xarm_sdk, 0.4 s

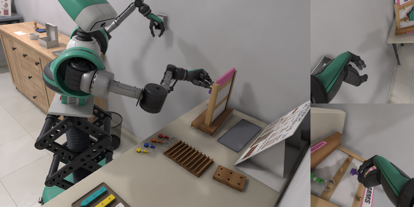R 669 -31 196, 70 -69 -20, 70 71 0, 7, tips 15 36 124, 24 58 125, 6 58 125, -10 43 56, -22 41 51. L 445 424 331, 6 -2 -100, -100 5 -6, 21, tips 15 -29 124, 24 -65 125, 7 -65 125, -10 -40 66, -22 -39 59. Base. Camera 192 -1067 738, 16 84 -52, 99 -14 6
right.set_servo_cartesian([668.6, -31.1, 195.6, 179.4, 78.2, 134.7])
right.set_gripper_position(58)
right.move_thumb(15.0, 36.4, 123.8)
right.move_index(24.3, 57.8, 125.2)
right.move_middle(6.4, 58.0, 124.6)
right.move_ring(-10.5, 43.0, 55.8)
right.move_little(-21.8, 41.4, 51.2)
left.set_servo_cartesian([445.1, 423.8, 331.1, -176.3, -1.1, -92.9])
left.set_gripper_position(186)
left.move_thumb(15.1, -28.9, 124.2)
left.move_index(23.7, -65.0, 125.3)
left.move_middle(6.7, -65.0, 125.1)
left.move_ring(-10.1, -40.4, 66.2)
left.move_little(-21.6, -39.5, 59.2)
base.move(0.0, 0.0, 0.0)

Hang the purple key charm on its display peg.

right.set_servo_cartesian([673.9, -36.6, 194.2, 174.8, 79.3, 131.6])
right.set_gripper_position(0)
right.move_thumb(16.0, 49.2, 119.3)
right.move_index(22.9, 51.1, 123.0)
right.move_middle(6.0, 52.1, 121.8)
right.move_ring(-10.7, 43.3, 55.4)
right.move_little(-21.3, 41.3, 51.2)
left.set_servo_cartesian([445.1, 423.7, 330.9, -176.3, -1.2, -92.9])
left.set_gripper_position(184)
left.move_thumb(15.3, -29.0, 124.3)
left.move_index(23.3, -64.6, 125.3)
left.move_middle(6.7, -64.5, 125.0)
left.move_ring(-10.1, -40.5, 65.7)
left.move_little(-21.5, -39.5, 59.0)
